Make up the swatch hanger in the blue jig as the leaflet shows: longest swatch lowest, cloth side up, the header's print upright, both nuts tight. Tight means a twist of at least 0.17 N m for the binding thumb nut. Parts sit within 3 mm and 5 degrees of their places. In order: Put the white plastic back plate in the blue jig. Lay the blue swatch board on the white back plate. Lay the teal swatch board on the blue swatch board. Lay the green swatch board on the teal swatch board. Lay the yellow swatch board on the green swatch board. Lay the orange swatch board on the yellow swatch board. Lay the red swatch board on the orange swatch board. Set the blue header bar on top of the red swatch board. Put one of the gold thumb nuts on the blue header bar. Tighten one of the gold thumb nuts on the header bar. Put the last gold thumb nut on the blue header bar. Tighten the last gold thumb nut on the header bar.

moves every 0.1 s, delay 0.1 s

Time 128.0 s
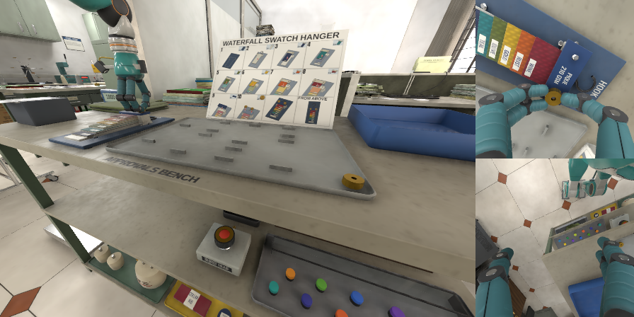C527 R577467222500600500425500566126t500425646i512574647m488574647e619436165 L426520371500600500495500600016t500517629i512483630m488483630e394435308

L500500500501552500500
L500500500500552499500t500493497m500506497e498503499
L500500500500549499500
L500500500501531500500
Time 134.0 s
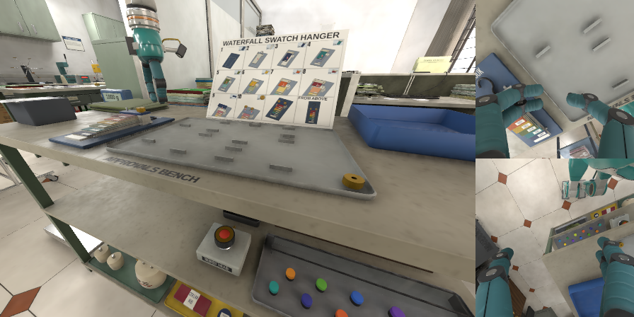C527 R577467222500600500425500566126t500425646i512574647m488574647e619436165 L453512352499600500553501415031t500525629i512477631m488476631e393437308

L553503463499502500500
L553503463500502499500
L553503463500503499500
L554503464
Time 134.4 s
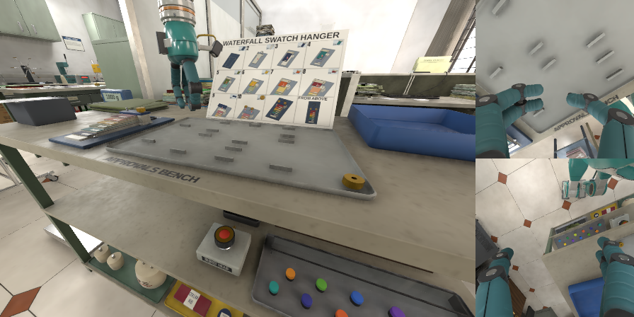C527 R577467222500600500425500566126t500425646i512574647m488574647e619436165 L473513338500600500550501414031t500525629i512477631m488476631e403438320

L554503464499502500500
L553502464499503500500e558507533
L553502463500503499500e564504527
L554502463500502499500e568505522
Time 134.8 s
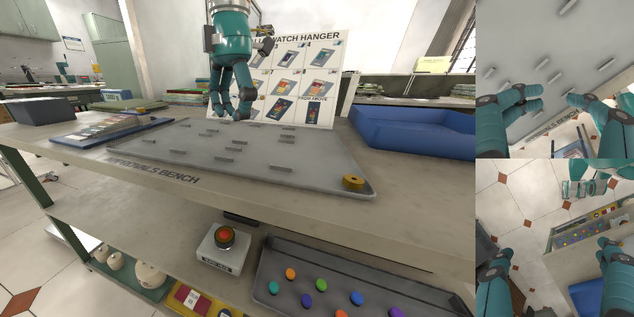C527 R577468222500600500425500566126t500425646i512574647m488574647e619436165 L500515321500600500546500411031t500525629i512477631m488476631e425443335

L553504463499502500500e573508515
L554505464500503500500e575507508
L551508465e571508501
L545512469500502499500e561511495
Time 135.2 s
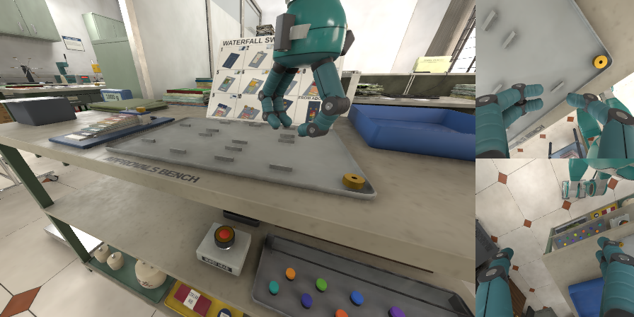C527 R577467222500600500425500566126t500425646i512574647m488574647e619436165 L523517305499600500543501410031t500525629i512477631m488476631e457445343

L538517473499502499500e548513494
L527515481
L516511489
L507506495
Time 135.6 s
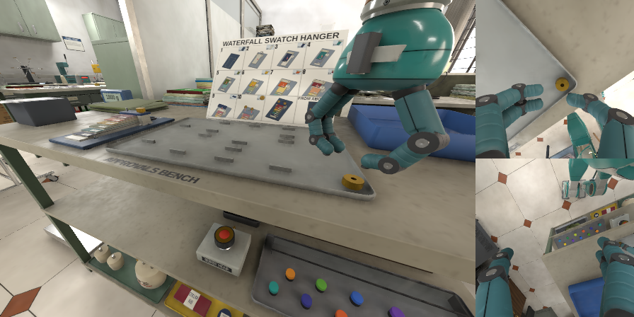C527 R577468222500600500425500566126t500425646i512574647m488574647e619436165 L538523295499600500541500409031t500525629i512477631m488476631e479450340

hold
hold
hold
L501505500500501500500
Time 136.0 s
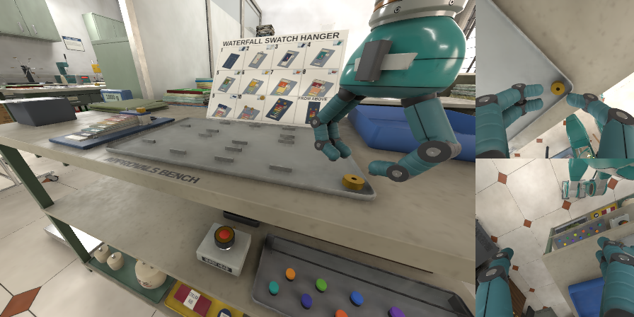C527 R577468222500600500425500566126t500425646i512574647m488574647e619436165 L539524294500600500541500409031t500525629i512477631m488476631e481451340

L501511500
L501512500
L501510500
L501507500
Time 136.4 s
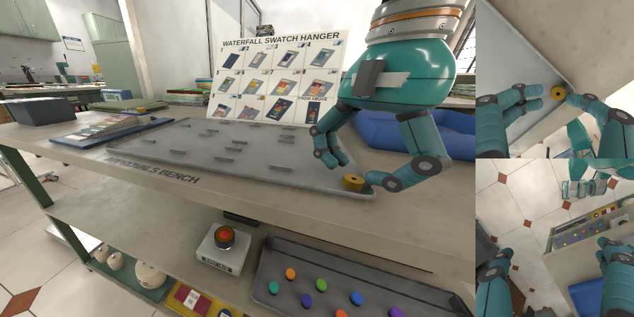C527 R577468222500600500425500566126t500425646i512574647m488574647e619436165 L539528294500600500540500409031t500525629i512477631m488476631e482453340

L500505501
L499503503
L497501505
L496500507
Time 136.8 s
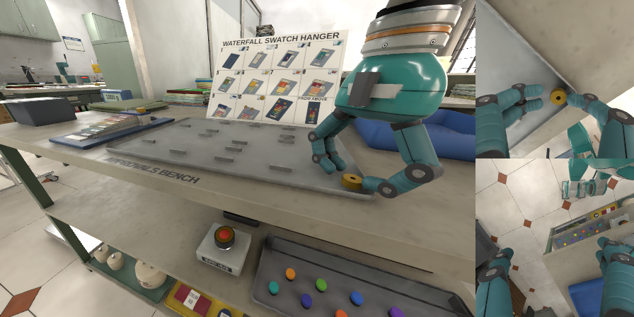C527 R577468222500600500425500566126t500425646i512574647m488574647e619436165 L539530295500600500540500409031t500525629i512477631m488476631e482455340

L496500508
L496500509
L496500509
L496501509
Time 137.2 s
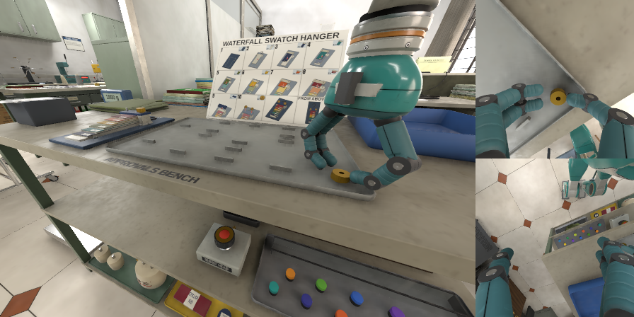C527 R577468222500600500425500566126t500425646i512574647m488574647e619436165 L537530299500600500540500409031t500525629i512477631m488476631e478454341

L497500509
L497500509
L497500507
L499500502
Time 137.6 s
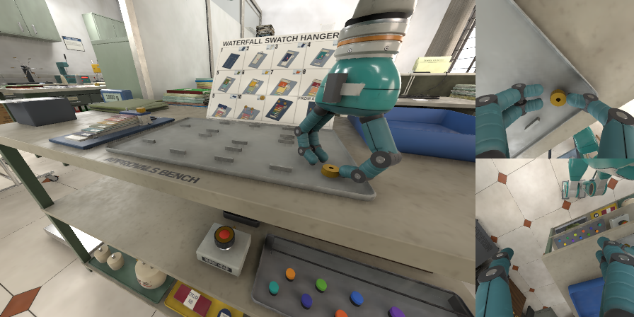C527 R577468222500600500425500566126t500425646i512574647m488574647e619436165 L536530302500600500540500409031t500525629i512477631m488476631e475454342

L501500497
L502500496
hold
hold
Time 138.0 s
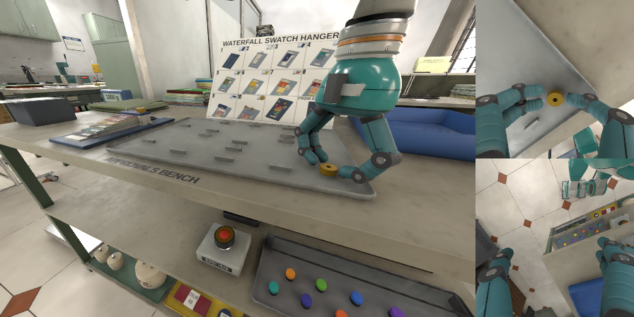C527 R577468222500600500425500566126t500425646i512574647m488574647e619436165 L536530302500600500540500408031t500525629i512477631m488476631e475454342

hold
L498501499
L497502498
L498504498
L499504499
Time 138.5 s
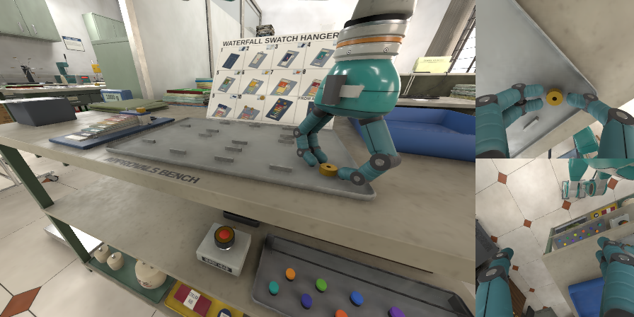C527 R577468222500600500425500566126t500425646i512574647m488574647e619436165 L535531301500600500540500409031t500525629i512477631m488476631e475455342

L499503500
hold
hold
Lt500495500i500504500m500504500
Lt500494500i500505500m500505500
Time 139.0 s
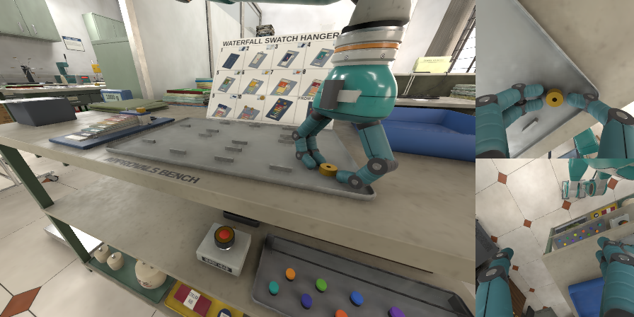C527 R577468222500600500425500566126t500425646i512574647m488574647e619436165 L535532301500600500540500409031t500525629i512477631m488476631e475455342

Li500505500m500505500
Li500505500m500505500
Lt500498500i500505500m500505500
hold
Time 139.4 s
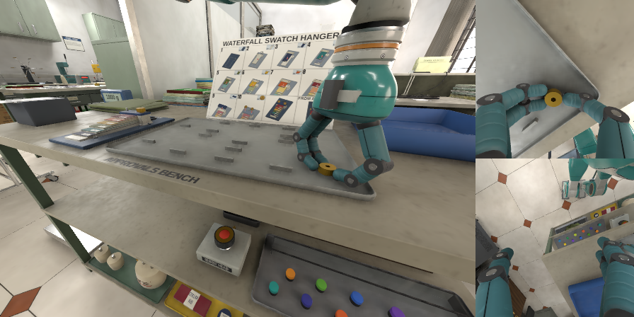C527 R577468222500600500425500566126t500425646i512574647m488574647e619436165 L535532301500600500540500409020t500519629i512482631m488482631e475455342

Lt500500499i500502499m500502499
Lt500494496i500505497m500505497
Lt500489493i500509494m500509494
Li500508495m500508495
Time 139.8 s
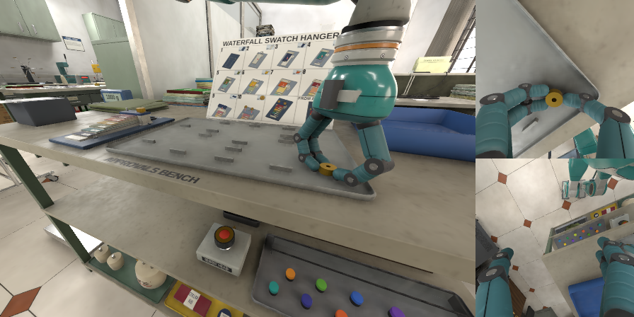C527 R577468222500600500425500566126t500425646i512574647m488574647e619436165 L535532301500600500540500409018t500519629i512484630m488484630e475455342

Lt500490496i500509497m500509496
Lt500492497i500508498m500509497
Lm500508497
L500498500t500493497i500506497
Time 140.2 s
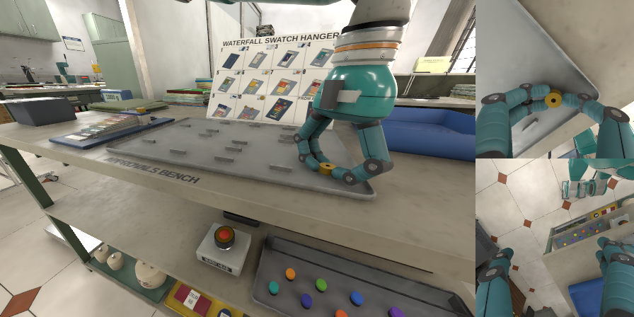C527 R577468222500600500425500566126t500425646i512574647m488574647e619436165 L535532301500600500540500409015t500517628i512486630m488485630e475455342

L500488500t500494497m500506497
L499475501500499500500t500495498i500505498m500506498e495483500
L494462503500493500500t500496498i500504498m500505498e488475500
L488456507500486500500e480474501
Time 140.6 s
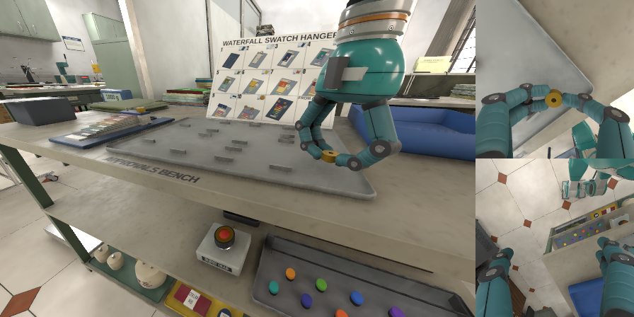C527 R577467222500600500425500566126t500425646i512574647m488574647e619435165 L535524301500600500542500409015t500518628i512486630m488485630e474452342

L477470515500475500500t500496498e468480501
L467489520500464500500i500503498m500504498
L464499523500459501500
L463500523500458501500
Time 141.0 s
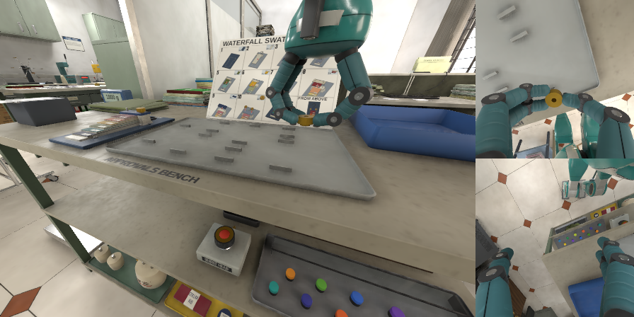C527 R577468222500600500425500566126t500425646i512574647m488574647e619436165 L526514307501600500571500429016t500518628i512485630m488485630e460443342

L463501523500459500500
L464501523500459500500
L464501523500458501500
L464500523500459501500
